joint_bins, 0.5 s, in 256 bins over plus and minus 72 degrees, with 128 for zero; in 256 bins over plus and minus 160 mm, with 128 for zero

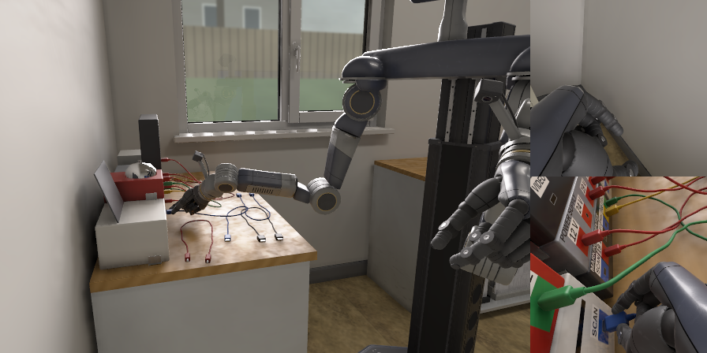R joints 51 22 -22 78 -34 -60 133, 485 -612 805, 75 -41 -52, -59 -78 -22, 0, tips 4 44 119, 16 66 127, 7 45 62, -10 42 56, -22 42 51. L joints -1 27 20 121 4 -91 47, 525 266 996, 56 -47 -68, -65 -76 -1, 18, tips 15 -24 124, 15 -71 125, 6 -43 74, -10 -40 66, -21 -39 60. Torso joints 522. Base. Camera 934 437 1175, -60 -76 -23, -79 62 0

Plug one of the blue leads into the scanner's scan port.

126 131 128 125 129 127 130 0 128 128 128 128 128 128 128 128 128 128 128 128 128 128 128 128 128 128 128 128 128 128 49 128 128 128 128 128 128 128 128 128 128 128 128 128 128 128 128 128 128 128
